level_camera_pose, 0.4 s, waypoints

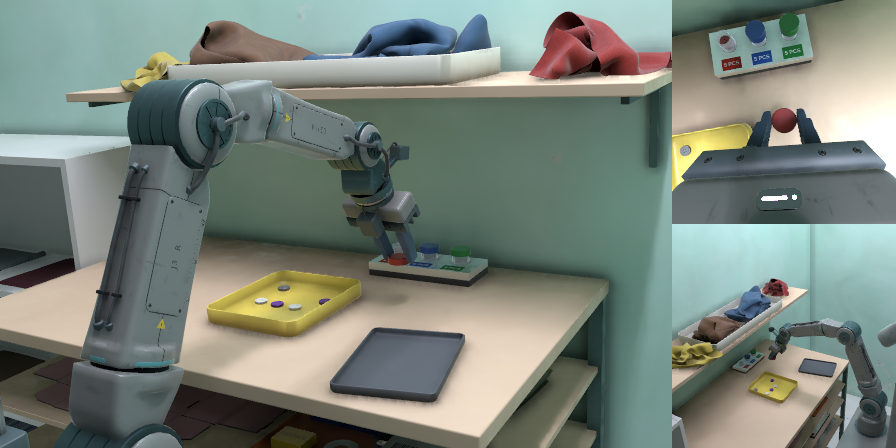R 81 364 1257, 30 87 39, 79 0 -61, 36. Base. Camera 451, -2 24 97, 100 6 0
R520591564530587539579500439036 B500500500

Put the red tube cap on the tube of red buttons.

R523593596524587543587500450033
